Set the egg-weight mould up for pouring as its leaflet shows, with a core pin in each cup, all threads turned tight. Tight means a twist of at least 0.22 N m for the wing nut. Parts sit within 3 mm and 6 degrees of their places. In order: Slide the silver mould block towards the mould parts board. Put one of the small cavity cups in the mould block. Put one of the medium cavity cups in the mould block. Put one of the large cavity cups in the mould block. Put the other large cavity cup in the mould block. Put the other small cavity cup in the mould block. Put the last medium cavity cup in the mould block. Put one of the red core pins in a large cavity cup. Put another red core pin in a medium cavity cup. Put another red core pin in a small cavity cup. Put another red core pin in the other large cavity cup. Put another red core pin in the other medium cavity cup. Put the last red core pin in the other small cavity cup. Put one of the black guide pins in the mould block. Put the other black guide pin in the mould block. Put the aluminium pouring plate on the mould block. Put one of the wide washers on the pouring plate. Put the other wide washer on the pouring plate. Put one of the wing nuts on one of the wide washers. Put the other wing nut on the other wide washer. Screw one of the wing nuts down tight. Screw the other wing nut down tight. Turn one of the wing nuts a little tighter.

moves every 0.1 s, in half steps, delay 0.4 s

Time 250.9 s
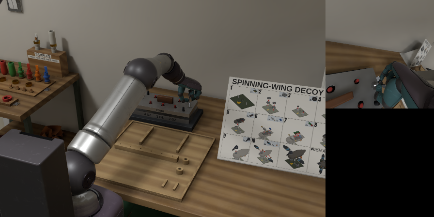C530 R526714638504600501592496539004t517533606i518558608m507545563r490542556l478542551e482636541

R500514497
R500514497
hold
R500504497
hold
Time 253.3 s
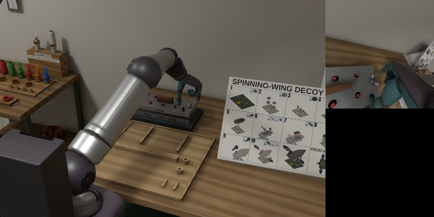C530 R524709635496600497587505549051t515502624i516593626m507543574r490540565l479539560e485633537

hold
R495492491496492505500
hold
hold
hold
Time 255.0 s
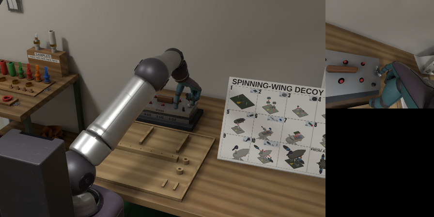C530 R520711630486598489578518561051t515502624i516593626m507543574r490540566l479539560e491632532

R497498557i504495501
R526500547
R545502527502498501500i504502501
R556502492i502505500
R549500466i501506500
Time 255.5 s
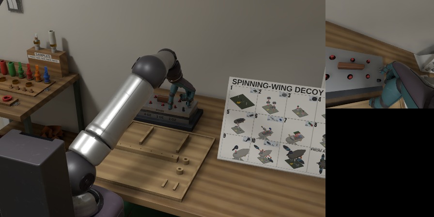C530 R514711630486598489579518559051t515502624i512591625m507543574r490540566l479539560e488631533

R526498446
R500498440i499505499e520458454
R473498449i499503499
R452500468i498500500
R444500498i498496500
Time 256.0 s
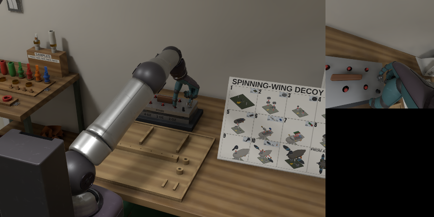C530 R520711635486598489578518561049t515502624i517589626m507543574r490540566l479539560e489637536

R448500525i498493501
R469500547i499491501
R491498558i502492502
R514500556i503495501
R539502538i503500501
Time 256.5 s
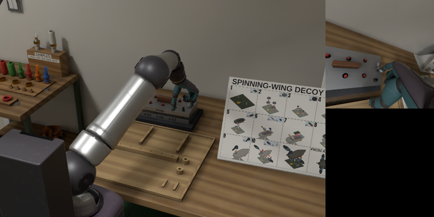C530 R516711627486599490578517560055t515502624i515600624m507543574r490540566l479539560e490629530

R550502505i503504500
R553500477i503506500
R535500451i502507499
R513498441i500507499e523464454
R485498443i499505499
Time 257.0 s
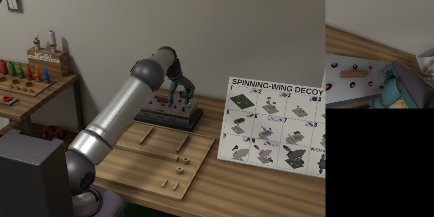C530 R515711636486598489578517560048t515502624i514585626m507543574r490540566l479539560e488636537

R461498457i497501500
R446498486i498497501
R444500514i498494501
R461500541i498492501
R481500557i500491501
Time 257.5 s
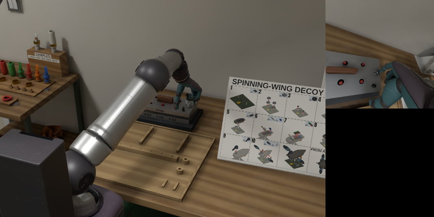C530 R520712630486598490578517561053t515502624i518597625m507543574r490540566l479539560e491632531

R507500558i504493502
R533502545
R550502515i504502500
R557502485i502505500
R543500458i501506499
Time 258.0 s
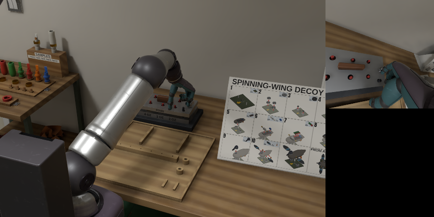C530 R514711631486598489579517559051t515502624i512591625m507543574r490540566l479539560e488631533

R522500443i500507499e526468456
R495498441i499505499e516458456
R468498450i499502500e504458464
R450498476i498498500
R442500504
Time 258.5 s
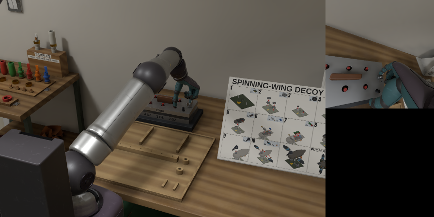C530 R520712635486598489578518561049t515502624i518589626m507543574r490540566l479539560e489637536

R455500533i497493501
R472500552i499492501
R498500558i502492502
R522502552i503497501
R545502527
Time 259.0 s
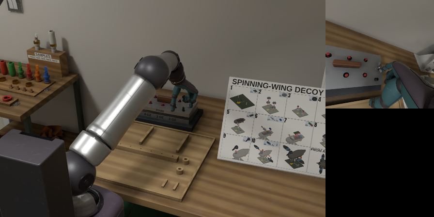C530 R516712627486599490578517560054t515502624i515599624m507543574r490540566l479539560e490629530

R557502498i503504500
R550500468i502506499
R532500449i501507499
R506498443i499506499
R484498448i499504499e509458461
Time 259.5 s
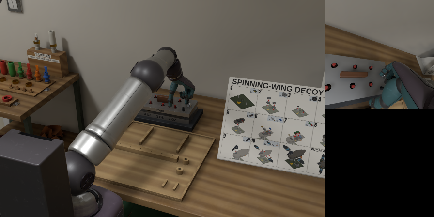C530 R515712636486598489578517560048t515502624i514586626m507543574r490540566l479539560e488637537

R468498466i498500500
R469500484i498497500
R476500498i497494501
R487498503i498492501
R495490503i499490502
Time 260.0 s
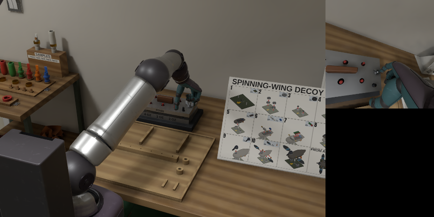C530 R520712629486598490578517561054t515502624i518597625m507543574r490540566l479539560e491632531

R497480500i500489502
R497466500i501489502
R497458500i502490501
R496464502
Ri502494501
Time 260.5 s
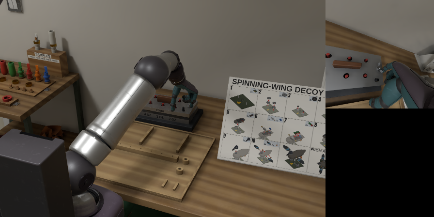C530 R517712628486598489578517560054t515502624i513598624m507543574r490540566l479539560e490630530

Ri501502500
R501496498i500505499
Ri500506499
hold
hold
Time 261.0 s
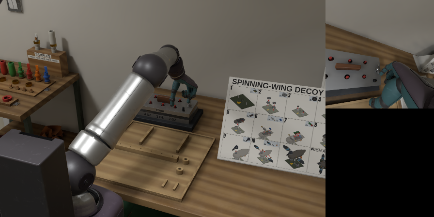C530 R516707628486598489578518560048t515502624i515586626m507543574r490540566l479539560e489628530

hold
R485486506500484500500
R465478517500466500500
R427478538500444500500
R394486555500428500500e501526521
R367496572500416500500
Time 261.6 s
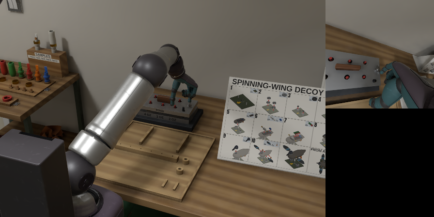C530 R516706628486598489578518560051t515502624i515592625m507543574r490540566l479539560e489628530

R358500577500410500500
R355504577502408501500
R364512569502412501500
R401530550502436501500
R440548528
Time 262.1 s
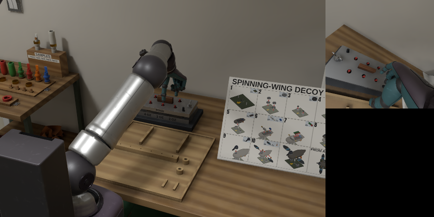C530 R503703636491598485552518583051t515502624i515592625m507543574r490540566l479539560e489630532

R476544498e508524506
R489528475e520500485
R485510462
R475500461
R458500475
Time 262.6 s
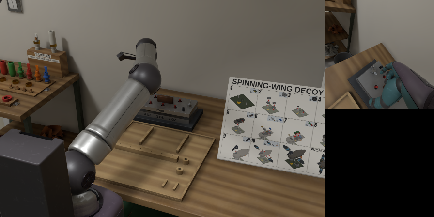C530 R480707648499598482505518598051t515502624i515592625m507543574r490540566l479539560e485641542

R447500495i501495501
R450500523500498500500i502494501
R460500545i504495502
R492500553i504498501
R522502549i503503500
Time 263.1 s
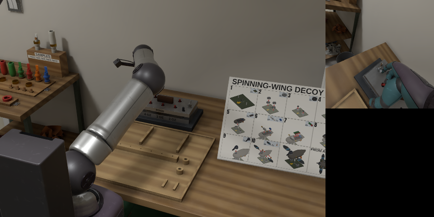C530 R477711644499598482504518598053t515502624i513596624m507543574r490540566l479539560e488638538

R549502525i502505500
R558500499i501506499
R551498470i499506499
R537498450i499505499e545476459
R507498441
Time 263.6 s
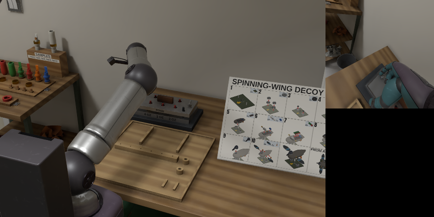C530 R471711651500598482503518598048t515502624i516586626m507543574r490540566l479539560e482643545

R479498444i498498500
R454498464i498495501
R442498488i498492502
R445500519i500491502
R454500543i503492502
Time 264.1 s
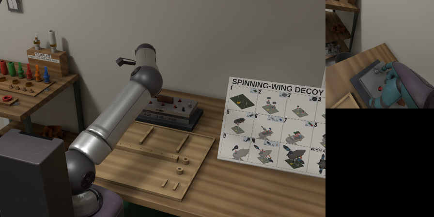C530 R479711647500598483502517598054t515502624i518598624m507543574r490540566l479539560e487642541

R484502554i503496501
R512502551i504502500
R541502532i503506499
R556500505i501507499
R553498474i500507499
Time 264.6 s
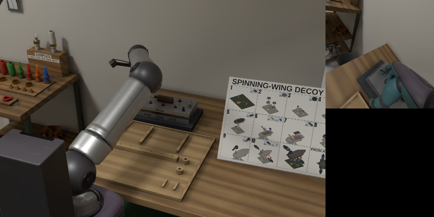C530 R472711646500598483504517598049t515502624i512588626m507543574r490540566l479539560e485639541

R540498452i499507499e545480462
R515498442
R486498442i498499500
R458498460i498496501
R443498481i498493501
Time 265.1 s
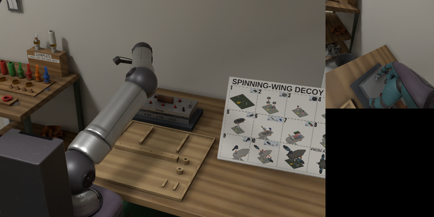C530 R477712652499598482502518598051t515502624i518592626m507543574r490540566l479539560e483645545

R443500512i499491502
R449500536i502491502
R473502551i503495501
R503502552i503500500
R533502538i503506500
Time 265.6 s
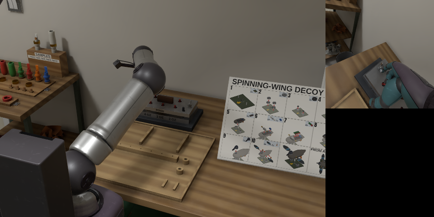C530 R476712643500599483504517598054t515502624i512598624m507543574r490540566l479539560e488638538

R554500514i502508499
R557498482i501508499
R546498457i499507499e542484465
R520498444i499505499e541466454
R490498440i498500500e531460456
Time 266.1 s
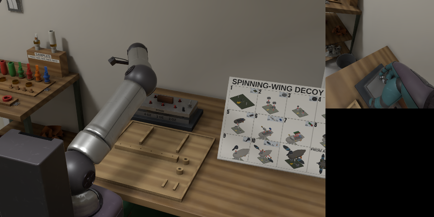C530 R472712652500598482503518598048t515502624i516585626m507543574r490540566l479539560e482644546

R462498455
R445500475i498493501
R444500505i499491501
R446500531i502491502
R466500550i504494502
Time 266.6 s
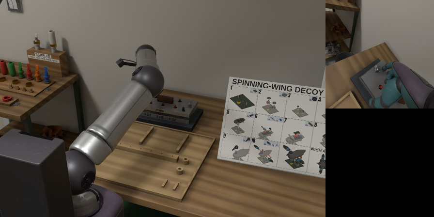C530 R479712646500599483502517598055t515502624i517599624m507543574r490540566l479539560e488641540

R495500556
R525502542i504505500
R550502521i502507499
R557500488i501508499
R549498463i499507499
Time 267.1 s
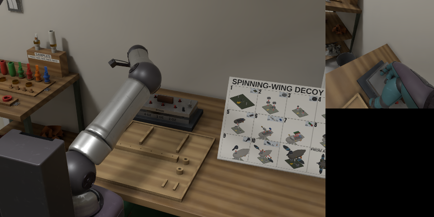C530 R472712647500598483504517598048t515502624i513585626m507543574r490540566l479539560e484640542

R527498449i499506499
R500498443e535464458
R482498456i498498500
R473500470i498494501
R477498486i498490502
